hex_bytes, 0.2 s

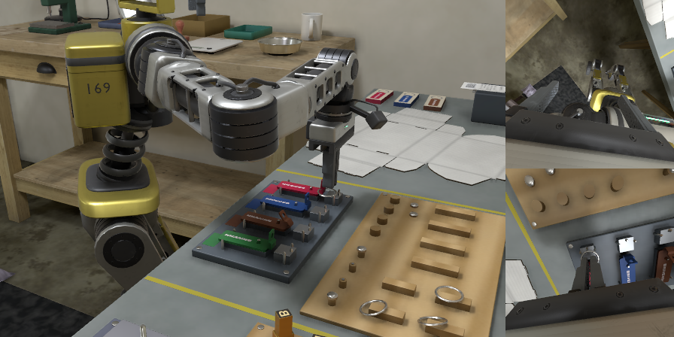R 141 407 913, 0 100 0, -46 0 -89, 4. L -139 155 1388, 0 100 0, 26 0 -96, 110. Base. Camera 457, 0 39 92, 100 0 0

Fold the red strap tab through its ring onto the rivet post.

7E98017DC800800800FA4800800800800800800000800800800
